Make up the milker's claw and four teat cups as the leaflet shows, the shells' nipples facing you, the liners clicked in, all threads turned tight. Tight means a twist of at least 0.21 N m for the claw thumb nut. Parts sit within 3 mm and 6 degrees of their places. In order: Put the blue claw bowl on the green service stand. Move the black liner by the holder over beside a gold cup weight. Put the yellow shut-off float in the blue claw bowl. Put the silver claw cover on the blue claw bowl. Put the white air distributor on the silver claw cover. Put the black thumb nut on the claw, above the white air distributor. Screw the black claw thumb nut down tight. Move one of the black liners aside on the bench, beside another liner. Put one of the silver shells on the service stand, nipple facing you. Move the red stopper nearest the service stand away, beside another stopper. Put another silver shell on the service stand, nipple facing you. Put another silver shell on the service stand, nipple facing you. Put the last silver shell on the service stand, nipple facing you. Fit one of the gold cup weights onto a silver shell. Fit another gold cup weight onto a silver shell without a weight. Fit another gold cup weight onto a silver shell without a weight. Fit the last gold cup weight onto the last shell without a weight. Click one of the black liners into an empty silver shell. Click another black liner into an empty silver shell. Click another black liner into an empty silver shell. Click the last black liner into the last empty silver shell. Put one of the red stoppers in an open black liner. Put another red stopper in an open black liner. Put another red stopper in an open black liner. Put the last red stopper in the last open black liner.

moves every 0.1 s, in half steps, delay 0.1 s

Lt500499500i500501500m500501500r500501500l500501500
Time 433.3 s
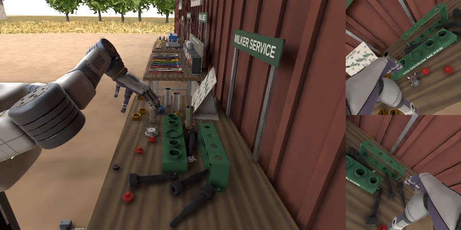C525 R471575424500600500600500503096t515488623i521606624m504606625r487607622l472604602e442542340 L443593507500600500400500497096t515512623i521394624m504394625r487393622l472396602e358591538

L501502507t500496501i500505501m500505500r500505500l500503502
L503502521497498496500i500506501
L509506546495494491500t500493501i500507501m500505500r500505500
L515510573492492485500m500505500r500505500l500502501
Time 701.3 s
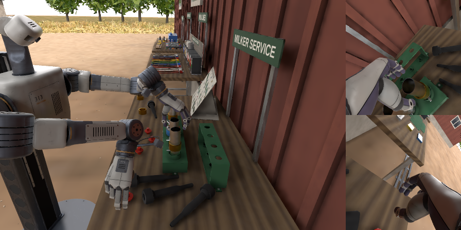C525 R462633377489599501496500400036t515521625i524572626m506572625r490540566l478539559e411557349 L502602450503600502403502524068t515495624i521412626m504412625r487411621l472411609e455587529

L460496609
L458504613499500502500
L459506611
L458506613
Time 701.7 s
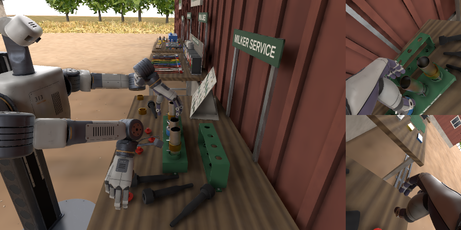C525 R462633377489599501496500400036t515521625i524572626m506572625r490540566l478539559e411557349 L494600471503600501403503523068t515495624i521412626m504412625r487411621l472411609e448587549

L459506611
L459506611
L458506613
L458504613499500502500
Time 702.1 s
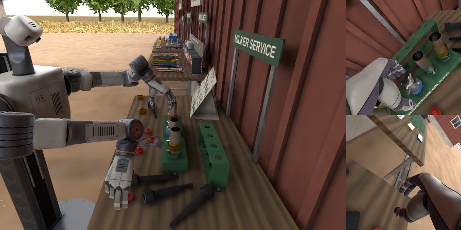C525 R462633377489599501496500400036t515521625i524572626m506572625r490540566l478539559e411557349 L486601493503600501403503524068t515495624i521412626m504412625r487411621l472411609e433588570

L459504611
L459506611
L457506610
L458504613499500502500
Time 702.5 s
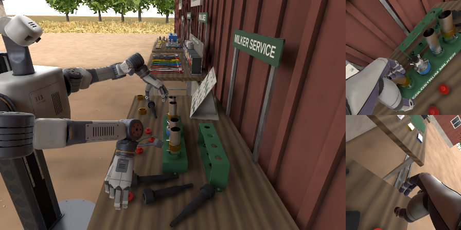C525 R462633377489599501496500400036t515521625i524572626m506572625r490540566l478539559e411557349 L477602516502600501403502524068t515495624i521412626m504412625r487411621l472411609e409581588

L458504613e355422532
L458508613
L458512613
L460522609
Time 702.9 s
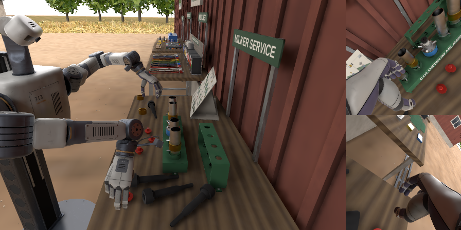C525 R462633377489599501496500400036t515521625i524572626m506572625r490540566l478539559e411557349 L469603539502600501403502524068t515495624i521412626m504412625r487411621l472411609e379565596

L461532608
L463546604499500502500
L464556600
L467564595
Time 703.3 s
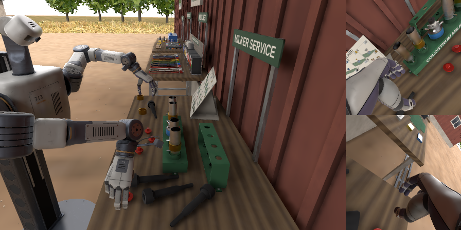C525 R462633377489599501496500400036t515521625i524572626m506572625r490540566l478539559e411557349 L460610561501600500403501524068t515495624i521412626m504412625r487411621l472411609e359557594

L467570590
L468574589e469522496
L468574587
L473574573
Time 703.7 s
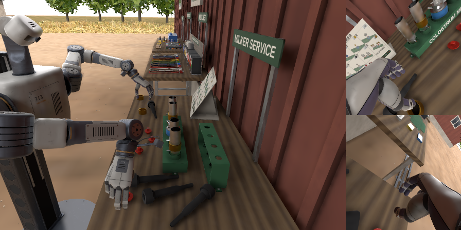C525 R462633377489599501496500400036t515521625i524572626m506572625r490540566l478539559e411557349 L454624579501600500403501524068t515495624i521412626m504412625r487411621l472411609e350559592

L477570558501500503500
L487558533
L496540514
L499522502
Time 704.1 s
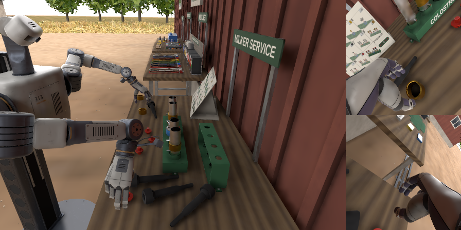C525 R462633377489599501496500400036t515521625i524572626m506572625r490540566l478539559e411557349 L449637592500600500403500524068t515495624i521412626m504412625r487411621l472411609e349564592

hold
L500500500
hold
hold
L501512498
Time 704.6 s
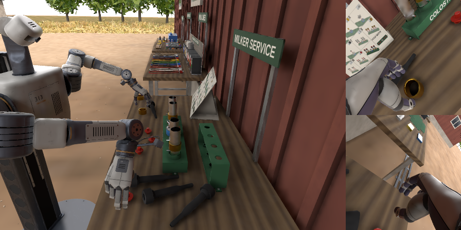C525 R462633377489599501496500400036t515521625i524572626m506572625r490540566l478539559e411557349 L449640592500600500403500524068t515495624i521412626m504412625r487411621l472411609e350564593

L501524498
L501538498
L501542498
L501538498
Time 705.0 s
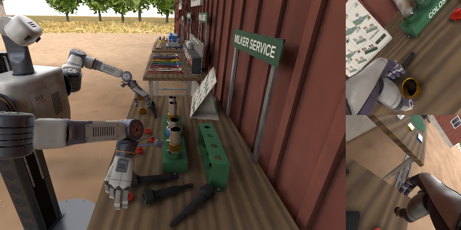C525 R462633377489599501496500400036t515521625i524572626m506572625r490540566l478539559e411557349 L449644592500600500403500524068t515495624i521412626m504412625r487411621l472411609e351565593

L500528500
L500514500
hold
L500500500
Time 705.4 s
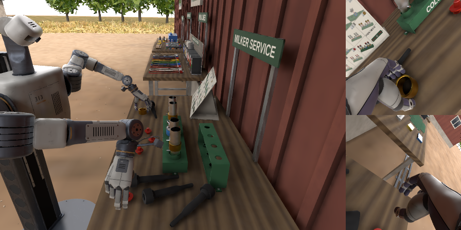C525 R462633377489599501496500400036t515521625i524572626m506572625r490540566l478539559e411557349 L449651592500600500403500524068t515495624i521412626m504412625r487411621l472411609e353566594

Lt500494500i500504500m500506500r500506500l500504500
Lt500488500i500510500m500512500r500512500l500510500
Li500510500m500512500r500512500
Lt500489500i500511500m500511500r500512500
Lt500498500i500501500m501501500r500504500l500503499
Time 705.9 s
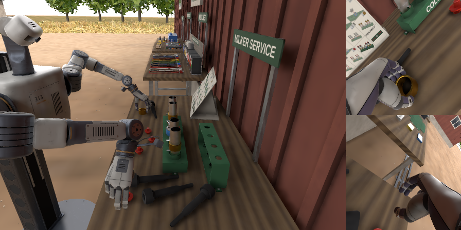C525 R462633377489599501496500400036t515521625i524572626m506572625r490540566l478539559e411557349 L449651592500600500403500524051t515487625i521420626m503421625r487421622l473421610e353566594

Lt501486498i500505499m501503499
Lt502474495i499510498m501505498
Lt502472494i499513498m500508498
Lt501471493i499517497m500512497r500501500l500501500
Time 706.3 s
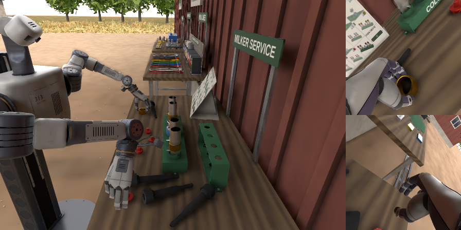C525 R462633377489599501496500400036t515521625i524572626m506572625r490540566l478539559e411557349 L449651592500600500403500524048t516484625i521421626m504421626r487426622l473423609e353566594

Lm500513497r500503500l500503500
Lm501513497
hold
hold
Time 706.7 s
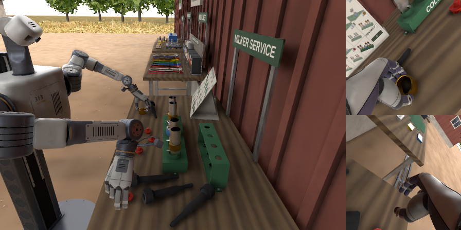C525 R462633377489599501496500400036t515521625i524572626m506572625r490540566l478539559e411557349 L449651592500600500403500524047t516483624i521421626m503421626r487428622l473426609e353566594

L500488500
L500472500
L501444498
L502422490
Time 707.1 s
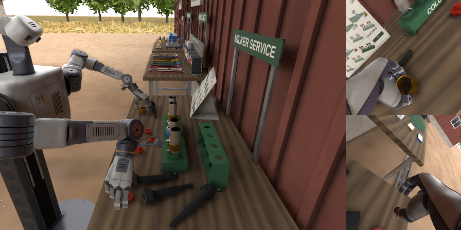C525 R462633377489599500496500400036t515521625i524572626m506572625r490540566l478539559e411557349 L449647592500600500403500524047t516483624i521421626m503421626r487428622l473426609e352566594

L513412467
L525416441
L532420427
L534422421e519482502
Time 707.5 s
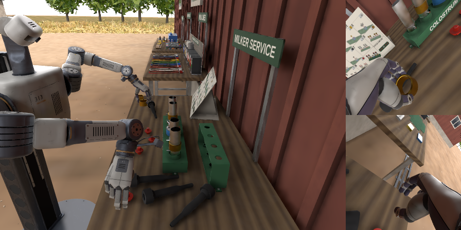C525 R462633377489599500496500400036t515521625i524572626m506572625r490540566l478539559e411557349 L452630584500600500403500524047t516483624i521421626m503421626r487428622l473426609e350561592

L535424419e526492506
L534428419e534498507
L536434413e549504509
L540442409
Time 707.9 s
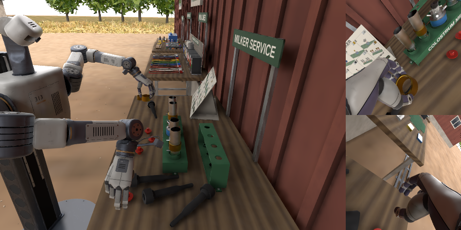C525 R462633377489599500496500400036t515521625i524572626m506572625r490540566l478539559e411557349 L459615567500600500403500524047t516483624i521421626m504421626r487428622l473426609e356558593

L542452405
L543462403
L543470399
L544474397
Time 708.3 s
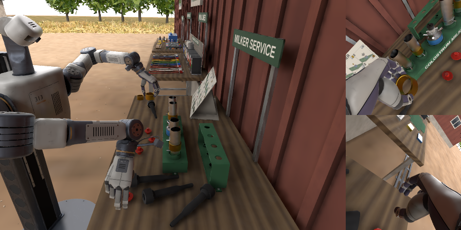C525 R462633377489599500496500400036t515521625i524572626m506572625r490540566l478539559e411557349 L468606548500600500403500524047t516483624i521421626m504421626r487428622l473426609e370561595

L544478395
L546480396
L545482398
L544480397e638562441
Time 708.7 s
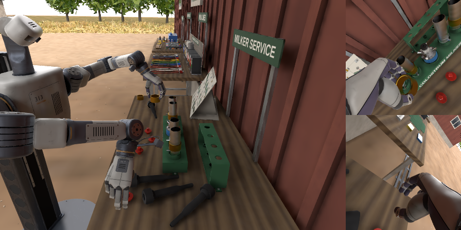C525 R462633377489599500496500400036t515521625i524572626m506572625r490540566l478539559e411557349 L477602527500600500403500524047t516483624i521421626m504421626r487428622l473426609e396574593

L544478395
L544478395
L543482394
L543482394
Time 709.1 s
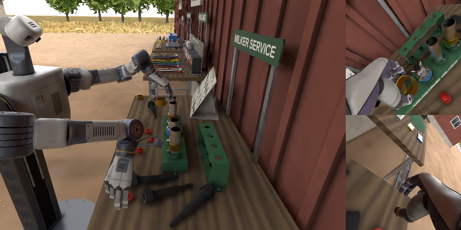C525 R462633377489599500496500400036t515521625i524572626m506572625r490540566l478539559e411557349 L486598506500600500403500523047t516483624i521421626m504421626r487428622l473426609e423585580

L544480395
L544478397
L544480397
L542484400e556484409
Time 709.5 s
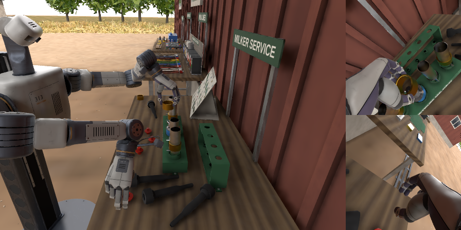C525 R462633377489599500496500400036t515521625i524572626m506572625r490540566l478539559e411557349 L496594485499600500403499524047t516483624i521421626m504421626r487428622l473426609e442586560

L534502419
L524520443
L514532471t500472493
L504532491
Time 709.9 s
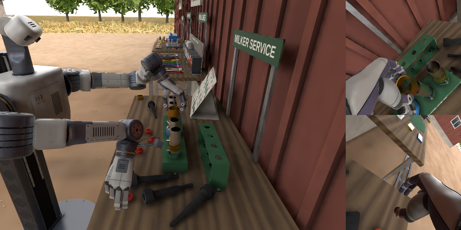C525 R462633377489599501496500400036t515521625i524572626m506572625r490540566l478539559e411557349 L502596470500600500403500524047t516483624i521421626m504421626r487428622l473426609e450585545

L499520502
hold
hold
hold
L498508499501500498500
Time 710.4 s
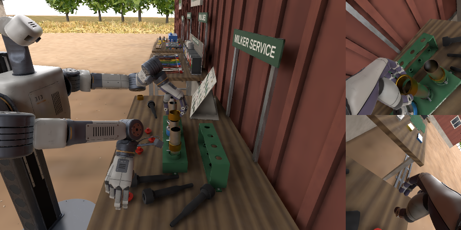C525 R462633377489599501496500400036t515521625i524572626m506572625r490540566l478539559e411557349 L502599470500600500403500524047t515483624i521421626m504421626r487428622l473426609e450587545

L498516499502500496500
L498526499
L500532500
L500552500
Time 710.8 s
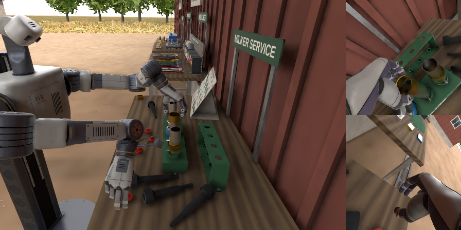C525 R462633377489599501496500400036t515521625i524572626m506572625r490540566l478539559e411557349 L502602469502600501403501524047t515483624i521421626m504421626r487428622l473426609e449589546

L500566500
L500574500
L500570500
L498556499e489522508
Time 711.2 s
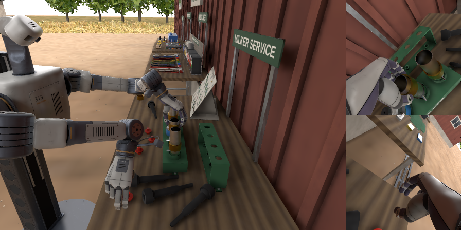C525 R462633377489599501496500400036t515521625i524572626m506572625r490540566l478539559e411557349 L502615469501600501403501524047t515483624i521421626m504421626r487428622l473426609e447595547

L498538499e492514507
L500526500e495508506
L500520500
L500512500
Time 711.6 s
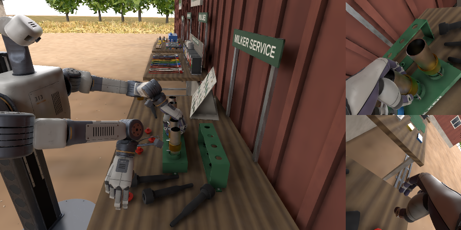C525 R462633377489599501496500400036t515521625i524572626m506572625r490540566l478539559e411557349 L502624469502600501403501524047t515483624i521421626m504421626r487428622l473426609e445599549

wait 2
Lt502479496i499513498m501510498
L500500500t500493499i500504499m500504499
Lt500501500i500499500m500499500r500499500l500499500
Lt500503500i500497500m500497500r500496500l500496500
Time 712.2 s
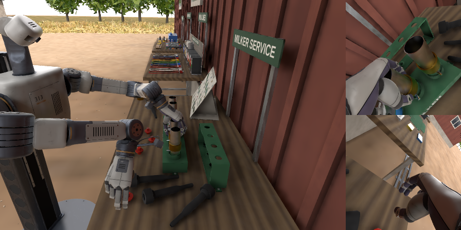C525 R462633377489599501496500400036t515521625i524572626m506572625r490540566l478539559e411557349 L502626469501600501403501524049t515484624i521421625m503421626r487428622l473426609e445599549

Lt500504500i500495500m500495500r500494500l500494500
Lt500510500i500490500m500491500r500486500l500487500
Lt500508500i500494500m500495500l500489500
Lt500504500i500499500
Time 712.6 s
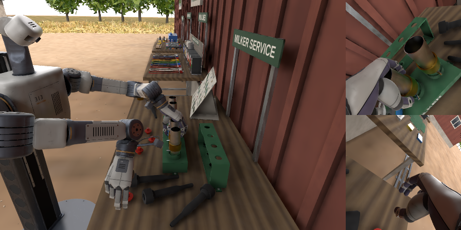C525 R462633377489599501496500400036t515521625i524572626m506572625r490540566l478539559e411557349 L502626469502600501403501524063t515491625i522413626m503413626r487418622l472416610e445599549

Ll500498500
Ll500499500
Lm501501500
hold
hold
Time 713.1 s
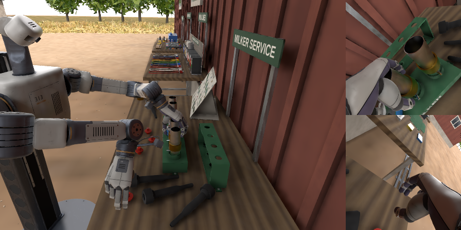C525 R462633377489599501496500400036t515521625i524572626m506572625r490540566l478539559e411557349 L502626469502600501403501524065t515493624i521414626m504413626r487413622l472411609e445599549

L500486500
L500470500
L500442500
L500422500t500501500i500498500m500498500r500498500l500498499
L500406500
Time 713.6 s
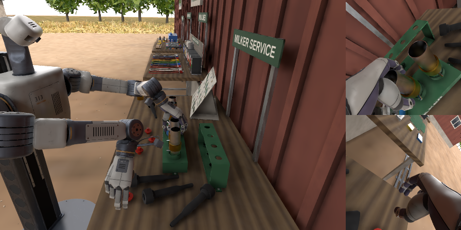C525 R462633377489599501496500400036t515521625i524572626m506572625r490540566l478539559e411557349 L502620469502600501403501524065t515493624i521414626m504414626r487413622l472411609e446597548

L497404505
L488422534500498500500e500458520
L477448569500496500500
L467474599500494500500
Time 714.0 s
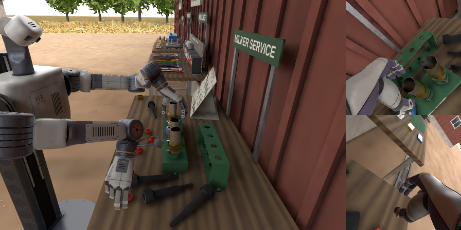C525 R462633377489599501496500400036t515521625i524572626m506572625r490540566l478539559e411557349 L501602471502600501403501523067t515494625i522412626m504412626r487412622l472409608e449589548

L461490612500492500500
L462498615499490502500
L463500613499492502500
L461498612500492500500
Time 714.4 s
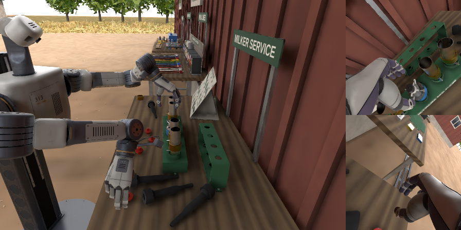C525 R462633377489599501496500400036t515521625i524572626m506572625r490540566l478539559e411557349 L494598493502600500402502518067t515494625i521412626m504412626r487412622l472409608e438587565

L460498614502492501500
L462498615501490503500
L463498613499492502500
L461498612500492500500
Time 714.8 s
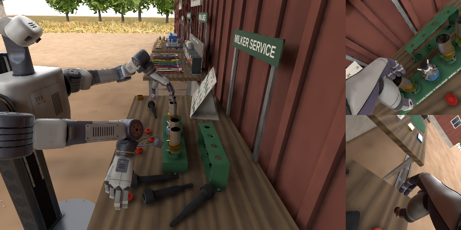C525 R462633377489599501496500400036t515521625i524572626m506572625r490540566l478539559e411557349 L486598516501600501401501512067t515494625i521412626m504412626r487412622l472409608e419584582

L461498612500492500500
L460498614500490500500
L462498615500490500500
L463498613500492500500
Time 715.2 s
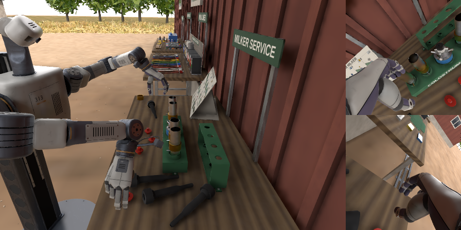C525 R462633377489599501496500400036t515521625i524572626m506572625r490540566l478539559e411557349 L478598539501600500400501506067t515494625i521412626m504412626r487412622l472409608e393572594

L462496615500492500500e390452504
L463496613500492500500e402466498
L463498613499490502500e417476494
L461500612499490502500e425482491
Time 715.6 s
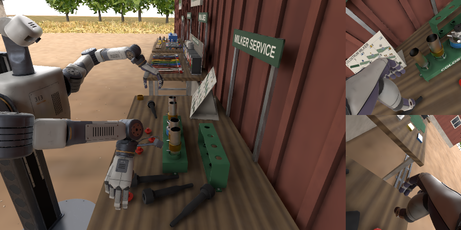C525 R462633377489599501496500400036t515521625i524572626m506572625r490540566l478539559e411557349 L470597562501600500400501500067t515494625i521412626m504412626r487412622l472409608e370562595

L461500612500492500500
L462498615502492501500
L462498615502492501500
L462502615500490500500
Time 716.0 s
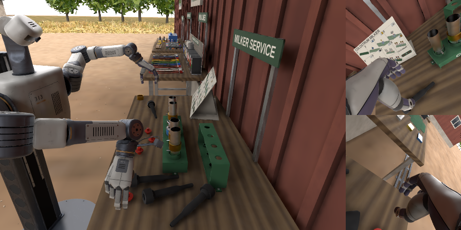C525 R462633377489599501496500400036t515521625i524572626m506572625r490540566l478539559e411557349 L462597585501600500400501494067t515494625i521412626m504412626r487412622l472409608e356559593

L461508612500490500500
L462518610500492500500
L464530607500492500500
L465544603502490501500
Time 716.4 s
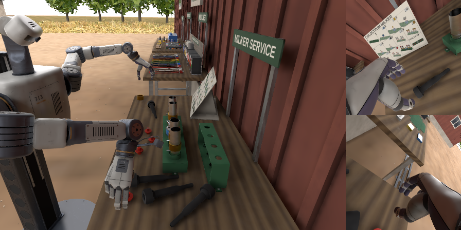C525 R462633377489599501496500400036t515521625i524572626m506572625r490540566l478539559e411557349 L454599608501600500401501488067t515494625i521412626m504412626r487412622l472409608e350560592

L467556599502490501500
L470564594500492500500
L470570592500492500500
L470572592502492501500
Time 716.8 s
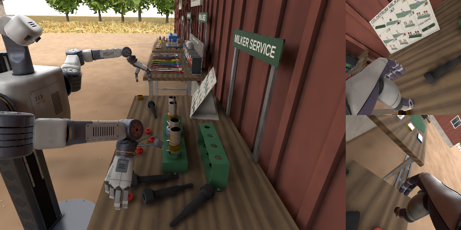C525 R462633377489599501496500400036t515521625i524572626m506572625r490540566l478539559e411557349 L447609628501600500402501482067t515494624i521412626m504412626r487412622l472409608e348564592

L469572591502490501500
L469572589502490501500
L470572588500492500500
L475572577500494500500
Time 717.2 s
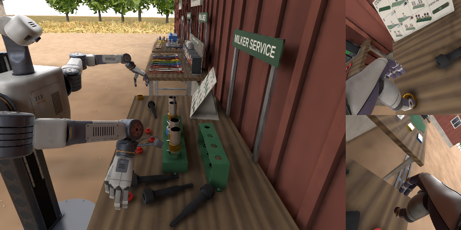C525 R462633377489599501496500400036t515521625i524572626m506572625r490540566l478539559e411557349 L441624647500600500403500476067t515494625i521412626m504412626r487412622l472409608e352570594

L480570561502494501500
L488556536
L494538513
L499520502
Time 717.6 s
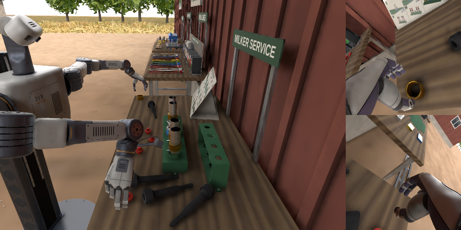C525 R462633377489599501496500400036t515521625i524572626m506572625r490540566l478539559e411557349 L437638659500600500404500472067t515494624i521412626m504412626r487412622l472409608e359577596

L500508500
hold
hold
L501510498
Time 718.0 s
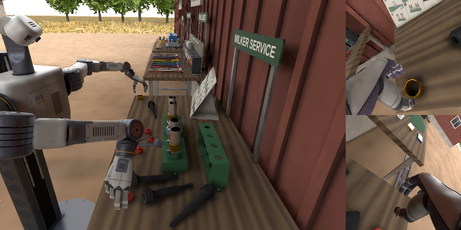C525 R462633377489599501496500400036t515521625i524572626m506572625r490540566l478539559e411557349 L436640660500600500404500472067t515494625i521412626m504412626r487412622l472409608e359578596

L499524497
L501538498
L501542498
L501538498
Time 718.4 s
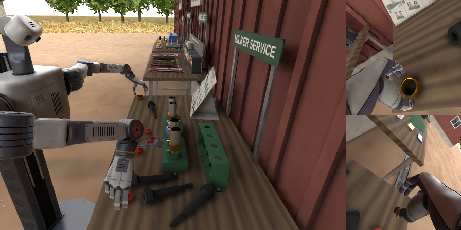C525 R462633377489599501496500400036t515521625i524572626m506572625r490540566l478539559e411557349 L436646659500600500404500472067t515494625i521412626m504412626r487412622l472409608e360580596

L500528500
L500514500
hold
hold
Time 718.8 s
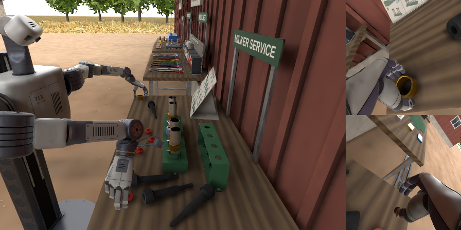C525 R462633377489599501496500400036t515521625i524572626m506572625r490540566l478539559e411557349 L437650659500600500404500472067t515494625i521412626m504412626r487412622l472409608e361582596

Lt500495500i500505500m500506500r500506500l500507501
Lt500488500i500511500m500512500r500512500l500515501
Li500512500m500512500r500512500
Lt500490500i500512500m500512500r500511500l500510500
Lt500501500i499500500m500501500r500505500l500502500
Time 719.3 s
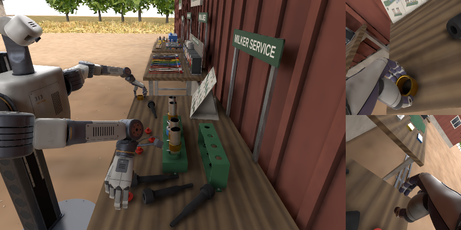C525 R462633377489599501496500400036t515521625i524572626m506572625r490540566l478539559e411557349 L436650659500600500404500472050t515487625i522421626m504421626r487423622l472423609e361582596

Lt501489498i499504499m500502498
Lt502477496i499509498m500504498
Lt502470493i500514497m500508497
Lt502473494
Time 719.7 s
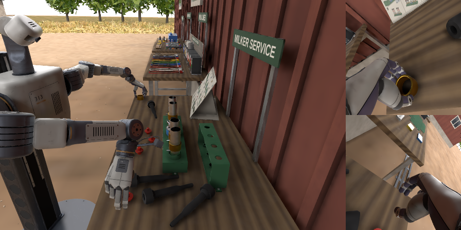C525 R462633377489599501496500400036t515521625i524572626m506572625r490540566l478539559e411557349 L436651659500600500404500472048t515485624i521421625m504421625r487427622l472424609e361582596

Lt501472494i499518497m500512498r500502500l500503500
hold
Lr500502500
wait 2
L500486500
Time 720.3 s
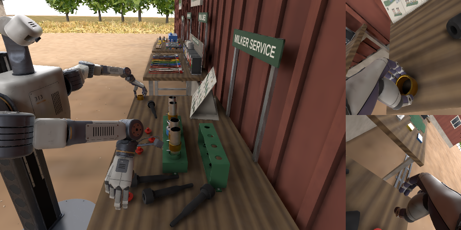C525 R462633377489599501496500400036t515521625i524572626m506572625r490540566l478539559e411557349 L436651659500600500404500472047t515484624i521422625m503422626r487429622l472427609e361582596

L500470500
L503442495
L508422484
L526424453
